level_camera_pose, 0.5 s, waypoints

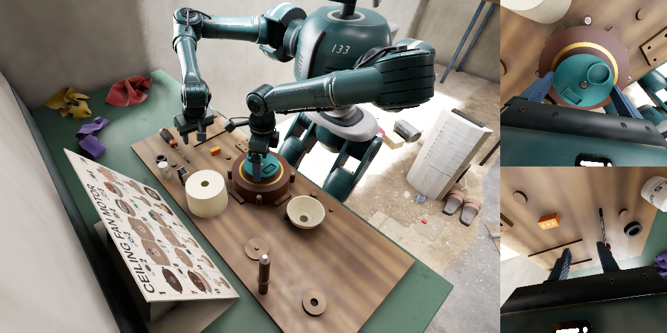R -192 577 714, -20 93 31, -84 0 -55, 48. L 27 563 575, 1 100 0, 26 0 97, 103. Base. Camera 1485, -1 71 71, 100 1 0
R452644429480593531416500445048 L507641394501600500526500597103 B500500500

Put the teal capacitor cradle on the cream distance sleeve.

L507644394500600500526500597098
